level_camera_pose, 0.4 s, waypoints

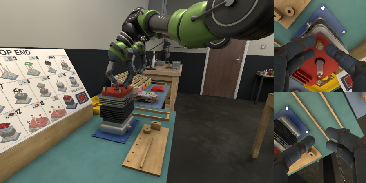R 6 105 787, 0 100 0, 74 0 67, 16, tips 0 -17 145, 12 16 147, -12 16 147. L -58 125 541, 0 100 0, -92 0 -39, 14, tips 0 16 145, 12 -15 147, -12 -15 147. Base. Camera 354, 1 27 96, 100 -4 0
R501526447500600500574500567016t500500500i500500500m500500500 L485531385500600500408500461014t500500500i500500500m500500500 B500500500

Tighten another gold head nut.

R502526447500600500574500567016 L486534385501600500416500445014
